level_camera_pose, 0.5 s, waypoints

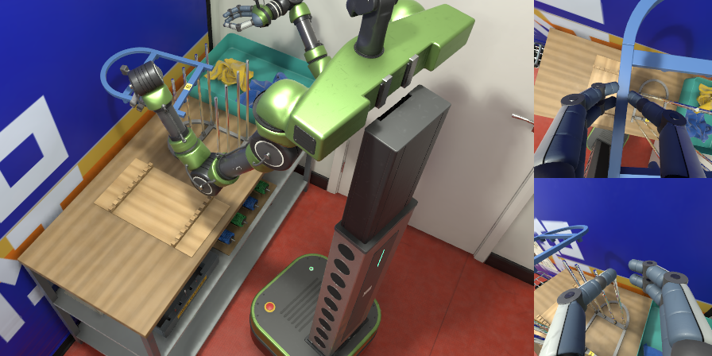R -97 1184 1553, -97 24 2, 2 0 100, 17, tips 0 -18 146, 12 16 147, -12 16 147. L -351 1208 1187, -37 91 20, 32 -8 94, 9, tips 0 13 144, 12 -13 146, -12 -14 146. Base. Camera 2496, 2 80 60, 100 -3 0
R476796638403524502502500600017t500500500i500500500m500500500 L412802547463591520532492594009t500500500i500500500m500500500 B500500500

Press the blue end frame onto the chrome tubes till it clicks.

L437800573463591521543497590000t500467479i500530483m500531483
